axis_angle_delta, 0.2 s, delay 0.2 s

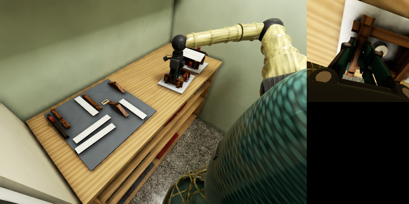R 533 -482 77, 0 0 -100, -5 -100 0, 19. Base. Camera 285 261 639, 33 -61 -73, -87 -50 3

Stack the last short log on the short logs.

position: -0.1 0.0 0.0; rotation: 0.06 0.06 1.00 0.5; gripper: 3.4
base: 0.0 0.0 0.0
